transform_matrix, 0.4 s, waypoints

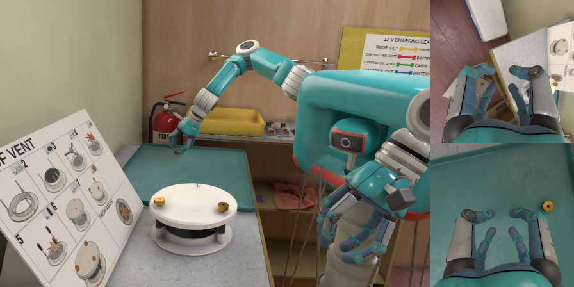R 356 -560 70, 37 -32 -87, -93 -13 -34, 37, tips 0 -25 123, 25 0 123, 0 25 123, -25 0 123. L 439 274 193, 41 -20 -89, 91 3 42, 37, tips 0 25 123, 25 0 123, 0 -25 123, -25 0 123. Base. Camera 799 553 454, -46 -84 -29, -89 46 6
right matrix: 0.008 -0.931 0.366 0.356 -0.939 -0.133 -0.318 -0.560 0.345 -0.341 -0.875 0.070; gripper: 0.037; thumb: 0.000 -0.025 0.123; index: 0.025 0.000 0.123; middle: 0.000 0.025 0.123; ring: -0.025 0.000 0.123
left matrix: 0.059 0.909 0.413 0.439 0.980 0.026 -0.197 0.274 -0.190 0.416 -0.889 0.193; gripper: 0.037; thumb: 0.000 0.025 0.123; index: 0.025 0.000 0.123; middle: 0.000 -0.025 0.123; ring: -0.025 0.000 0.123
base: 0.000 0.000 0.000

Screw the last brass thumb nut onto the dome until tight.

right matrix: 0.007 -0.930 0.366 0.355 -0.939 -0.132 -0.318 -0.561 0.344 -0.342 -0.875 0.071; thumb: 0.000 -0.024 0.123; index: 0.026 0.000 0.123
left index: 0.026 0.000 0.124
base: 0.010 0.002 -0.076
